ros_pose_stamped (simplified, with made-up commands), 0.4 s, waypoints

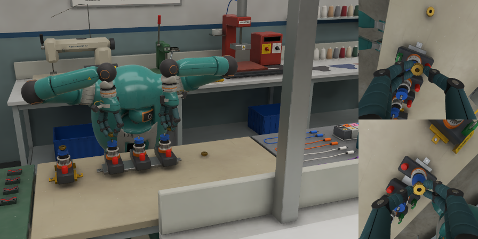R 454 -159 156, -1 1 -100, -78 -62 0, 18, tips 0 -18 144, 12 18 146, -12 17 146. L 461 73 156, 1 0 -100, 95 32 1, 18, tips 0 18 145, 12 -17 146, -12 -18 146. Base. Camera 1867 -319 688, -90 28 -33, 30 96 -1
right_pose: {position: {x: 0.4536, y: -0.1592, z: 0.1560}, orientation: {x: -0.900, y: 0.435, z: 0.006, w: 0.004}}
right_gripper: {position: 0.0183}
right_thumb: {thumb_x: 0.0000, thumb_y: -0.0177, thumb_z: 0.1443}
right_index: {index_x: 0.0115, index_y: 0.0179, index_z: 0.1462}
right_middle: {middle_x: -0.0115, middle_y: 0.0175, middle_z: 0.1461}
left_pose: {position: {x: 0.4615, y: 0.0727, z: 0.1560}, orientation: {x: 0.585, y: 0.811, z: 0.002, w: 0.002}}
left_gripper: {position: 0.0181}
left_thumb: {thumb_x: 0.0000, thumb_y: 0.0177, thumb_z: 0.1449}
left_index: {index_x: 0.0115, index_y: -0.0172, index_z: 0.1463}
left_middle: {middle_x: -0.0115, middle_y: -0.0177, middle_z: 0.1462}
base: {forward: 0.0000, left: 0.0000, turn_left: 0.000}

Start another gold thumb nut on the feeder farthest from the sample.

right_pose: {position: {x: 0.4535, y: -0.1592, z: 0.1561}, orientation: {x: -0.900, y: 0.437, z: 0.005, w: 0.005}}
right_gripper: {position: 0.0039}
right_thumb: {thumb_x: 0.0000, thumb_y: -0.0040, thumb_z: 0.1385}
right_index: {index_x: 0.0115, index_y: 0.0068, index_z: 0.1419}
right_middle: {middle_x: -0.0115, middle_y: 0.0071, middle_z: 0.1425}
left_pose: {position: {x: 0.4561, y: 0.0520, z: 0.1569}, orientation: {x: 0.538, y: 0.843, z: 0.000, w: 0.004}}
left_gripper: {position: 0.0037}
left_thumb: {thumb_x: 0.0000, thumb_y: 0.0029, thumb_z: 0.1388}
left_index: {index_x: 0.0115, index_y: -0.0052, index_z: 0.1418}
left_middle: {middle_x: -0.0115, middle_y: -0.0062, middle_z: 0.1420}
base: {forward: 0.0000, left: -0.0001, turn_left: 0.000}
